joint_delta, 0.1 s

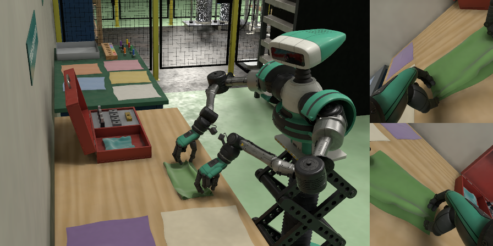R joints 79 51 -88 119 -142 72 -107, 496 -118 29, 0 -1 -100, 100 5 0, 31, tips 15 24 124, 24 69 125, 7 69 125, -10 40 66, -22 39 60. L joints 72 50 -82 123 34 -80 78, 475 111 27, 0 0 -100, -100 -5 0, 31, tips 15 -24 124, 24 -70 126, 7 -70 125, -10 -41 65, -21 -40 59. Torso joints 229. Base. Camera 978 1469 951, -26 -87 -41, -96 28 2

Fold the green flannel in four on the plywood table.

R501501501503502502500506t500494500i500506500m500506500r500500499l501501500 L504503504505507499494506t500505500i500495500m500494500r500501501l500501501 B500500500
